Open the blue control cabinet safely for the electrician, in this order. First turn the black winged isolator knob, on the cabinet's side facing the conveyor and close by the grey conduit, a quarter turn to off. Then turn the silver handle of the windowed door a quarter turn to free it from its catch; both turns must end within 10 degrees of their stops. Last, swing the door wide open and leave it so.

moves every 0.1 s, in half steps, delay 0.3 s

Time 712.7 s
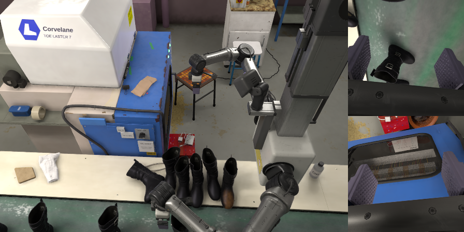C547 R522778563500600500491500400094e594746599 L475779371500600500491500400094e538745322

hold
R500496500 L500496500
R500486500e500486500 L500486500e500486500
R500470500e500470500 L500470500e500470500
R498456499e500458500 L500456500e500458500
R500448500e498454499 L500448500e499454502
R500448500e498454499 L500448500e499454502
R500454500e500456500 L500454500e499456502
R500462500e500460500 L500462500e500460500
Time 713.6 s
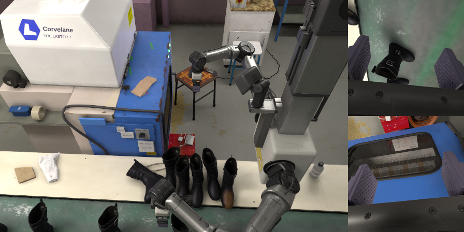C547 R522772563500600500491500400094e594741598 L475774371500600500491500400094e538740322

R500462500e500460500 L500462500e500460500
R500460500e500460500 L500460500e500460500
R500462500e500460500 L500462500e500460500
R500460500e500460500 L500460500e500460500
R500460500e500460500 L500460500e500460500
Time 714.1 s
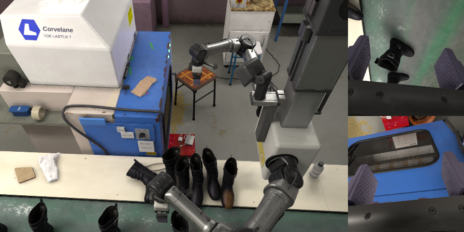C547 R522760563500600500491500400094e594730598 L475762371500600500491500400094e538729322

R500462500e500462500 L500462500e500462500
R500464500e500462500 L500464500e500462500
R500464500e502462501 L500464500e500462500
R500472500e502464501 L500472500e501466498
R500486500e502478501 L500486500e501478498
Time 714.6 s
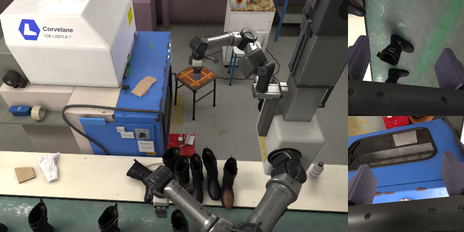C547 R522750563500600500491500400094e594720598 L475751371500600500491500400094e538719322

hold
hold
hold
hold
hold
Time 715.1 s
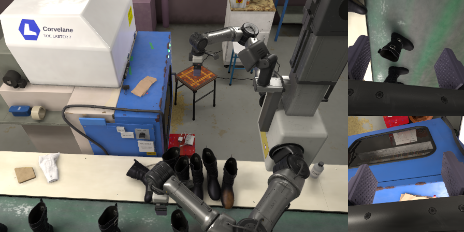C547 R522744563500600500491500400094e594713598 L475746371500600500491500400094e538712322

B500498495
B500495483
B500490468
B500486455
B501481443
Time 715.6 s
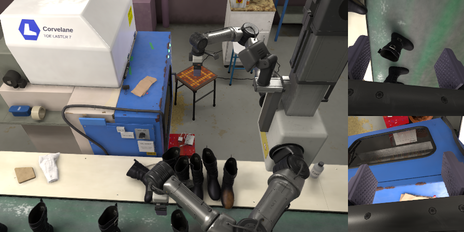C547 R522744563500600500491500400094e595713599 L474746372500600500491500400094e538712322

B502478434
B503476427
B504476423
B506475422
B507476424
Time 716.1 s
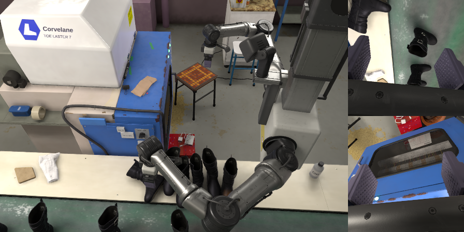C547 R540744582500600500477500403094e621713607 L465746399500600500477500403094e519712344

B508478429
B508482436
B507485446
B506488458
B504492472
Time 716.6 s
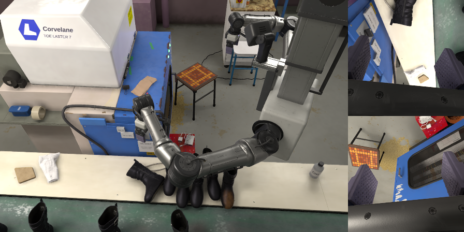C547 R578744610500600500451500413094e662713613 L457746454500600500451500413094e493712387

B502497486
hold
hold
hold
hold
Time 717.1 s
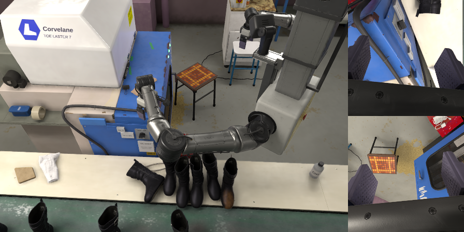C547 R602744622500600500438500422094e682713611 L458746487500600500438500422094e483712410

hold
hold
R500510509503498497476 L487502494498502508471
R502522523508496493500 L471506487494506517500
R505546542516494485500 L444510474489512533500
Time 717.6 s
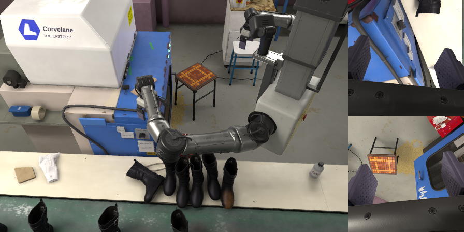C547 R602744621500600500438500422094e682713611 L457746486500600500438500422094e484712410

R507564561525490479500 L422514464488520545500
R511584576531484470500 L411526454485540551500
R519592584535480463500e466518517 L410540452481560551500e511522452
R522596585537476458500e463528518 L417548460478574547500e514528447
R526596582539472454500e463536518 L429548472478582543500e515530448
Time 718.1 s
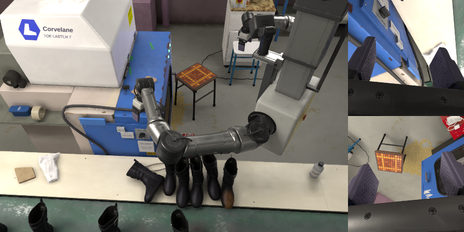C547 R603753629510599511442514420086e679714612 L447748482479598495434482427074e484713408

R526594576538466451500e466538517 L440550483478588538500
R527592570535462448500e461544517 L449550492478588538500
R526592563535456443500e469552514 L461552499477588540500
R523590555534454441500e470562513 L469550505476588542500
R519588540532450440500e475566511 L478548510475588544500
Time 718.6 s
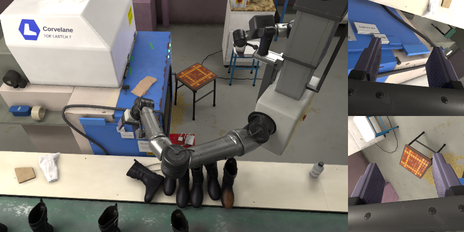C547 R608775648535584542470552420070e670721617 L428758473444583503419446477065e487720396

R512588527529448438500e476568504 L483546512476586546500
R508590512527444437500e482576501 L492546516477584549500
R503590497526442439500e496582494 L500546515477582553500
R501592478524442443500e501582489 L509546518480580557500
R497592463522442444500e502580486 L517550516482578558500
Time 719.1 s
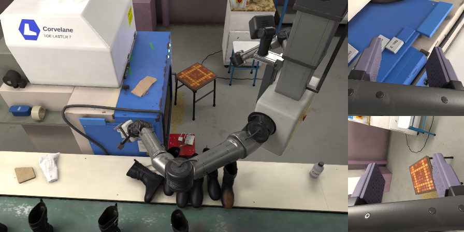C547 R614800663542541581539573443070e662736619 L419772474433562540459424550065e491728387

R496592447521442446500e506574483 L523548517486578559500
R497590435519442449500e513574477 L530550516488576560500
R501588421518444456500e519572473 L539554516491576562500
R504584411517446459500e522564473 L544554518495574564500
R507578404514448465500e522560471 L549554523500572562500
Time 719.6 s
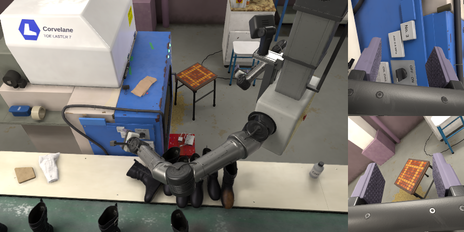C547 R614823657507508599589546491070e661756617 L421784479448542575541435564065e492732385

R510568403512452470500e527550471 L549548523504570559500
R513556411509458476500e523542473 L546540524508562550500
R512544426508466482500e514530480 L538530522510550540500
R508528449505478489500e509520486 L527518517508534526500
R504516471503486495500e506512492 L515510509506520516500
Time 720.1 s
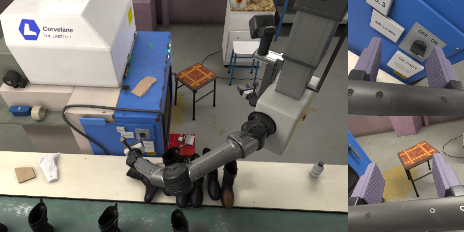C547 R615844634461499592592511539070e667773610 L433797484487527595596478519065e489742391

R501506487e506504496 L506504505
R502502496501498498500 L501502503501502503500
R500500500
hold
L501500503500500500485
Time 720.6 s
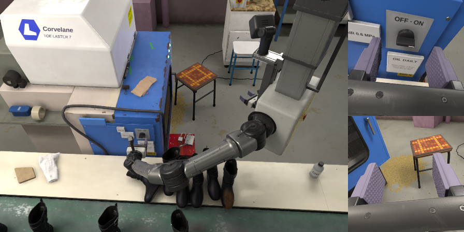C547 R617851621444500583583500556070e669778606 L439802487509521597600500491065e486747398

L502506514
L504516528
L506526545
L509532553
L509528548
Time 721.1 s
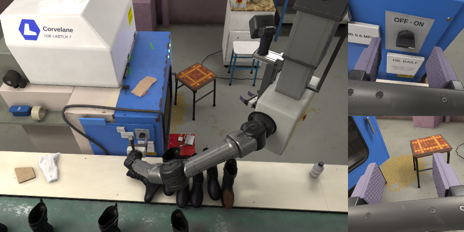C547 R617851621445500583583500555070e669778606 L439803489509521597600500491065e486747399

L507522538
L502514523
L501510516498500499460
L501504507498500499460
L501502503500500500460
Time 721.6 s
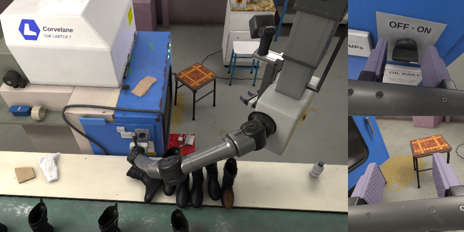C547 R617851621445500583583500555070e669778606 L441810500509521597600500491050e484752407

L500500500
hold
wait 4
L500500500501500489500
L500500500498500475500
L502500501495500449500
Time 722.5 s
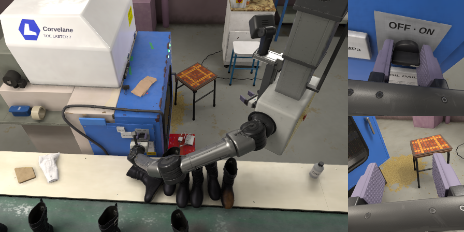C547 R617851621445500583583500555070e669778606 L441811502509521597600500491035e483753409

L503500499493500429500
L503500499492500417500
L503498499492500413500
L502498501491500410500e493502539
L502498501491500410500
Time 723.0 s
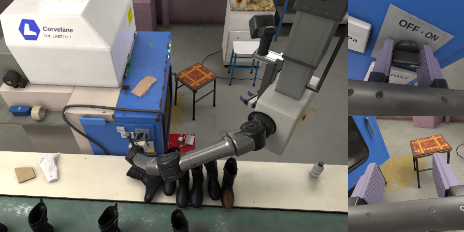C547 R617851622445500583583500555070e669778606 L441811502515520597595471491035e483753412

L502498501492500413500
L503498499491500414500
L503498499493500420500
L502498501493500430500e498510523
L502498501495500449500
